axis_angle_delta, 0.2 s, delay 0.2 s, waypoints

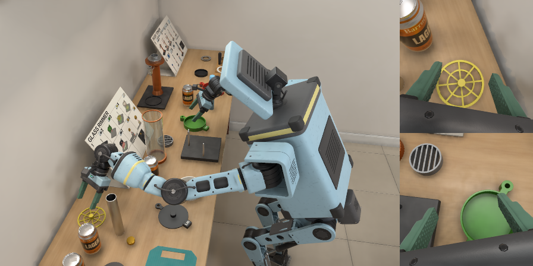R 579 -158 113, 52 27 -81, 58 -81 10, 88. L 689 544 114, 16 60 -78, 97 -24 1, 70. Base. Camera -76 1117 1146, 34 -70 -63, -90 -44 0

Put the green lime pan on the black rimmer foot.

right position: 1.0 -5.0 -2.1; rotation: 0.35 -0.21 -0.91 17.3
left position: 0.7 0.3 -1.4; rotation: -0.41 0.18 0.89 1.1
base: 0.0 0.0 0.0
